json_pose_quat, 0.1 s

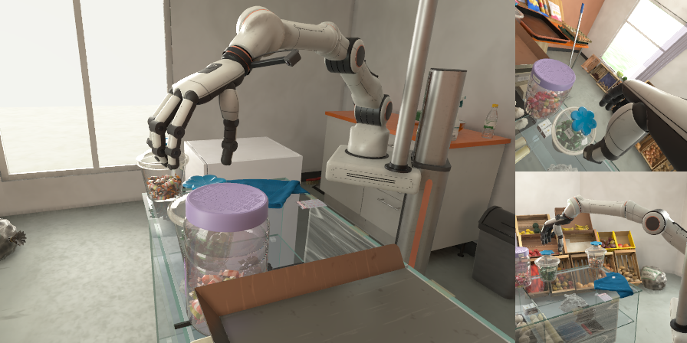R 310 852 206, 4 14 -99, 41 90 14, 105, tips 21 3 177, 30 129 178, 6 130 178, -18 130 173, -39 137 151. Camera -18 1386 391, 35 -88 -32, -92 -38 4
{"arm": {"position": [0.310, 0.852, 0.206], "rotation": [0.007, 0.209, 0.975, 0.072], "gripper": 0.105, "thumb": [0.021, 0.003, 0.177], "index": [0.030, 0.129, 0.178], "middle": [0.006, 0.130, 0.178], "ring": [-0.018, 0.130, 0.173], "little": [-0.039, 0.137, 0.151]}}

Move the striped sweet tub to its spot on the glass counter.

{"arm": {"position": [0.344, 0.816, 0.207], "rotation": [0.005, 0.227, 0.972, 0.062], "thumb": [0.021, 0.004, 0.177], "middle": [0.006, 0.130, 0.177], "little": [-0.040, 0.137, 0.151]}}
